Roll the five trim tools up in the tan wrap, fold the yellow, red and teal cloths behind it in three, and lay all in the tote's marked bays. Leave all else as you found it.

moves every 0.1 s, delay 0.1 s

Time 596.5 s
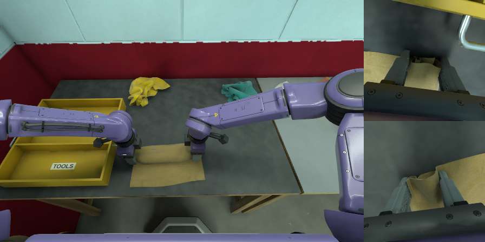C554 R514658323500600500501500400042e583559306 L452658320500600500498500600045e389558288 E500554

R497500498500500500490 L502501499500500500490
R497500498500500500490 L502501499501500500490
R498500499500500500490 L502501499501500500490
R498500499500500500490 L502501499500500500490
R499500499500500500490 L501501500500500500490
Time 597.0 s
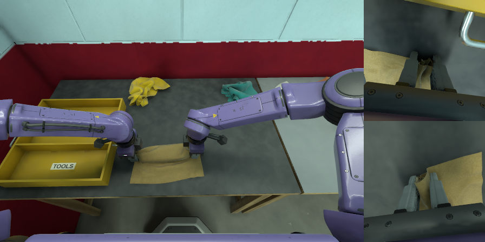C554 R513658323500600500501500400022e582559306 L453658320500600500498500600024e390558288 E500554

L501501500500500500490
R500501500500500500497
L500501500500500500497
R500501500500500500494 L500501500500500500493
R500500500500500500494 L500501500500500500494
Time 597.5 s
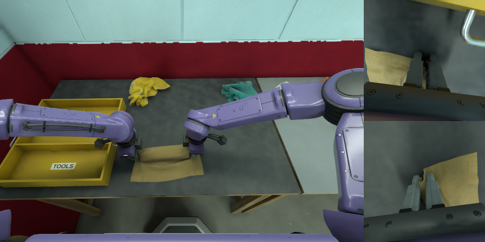C554 R512658322500600500501500400009e582559306 L453658319500600500498500600009e390558288 E500554

L500501500500500500495
R500501500
hold
hold
hold
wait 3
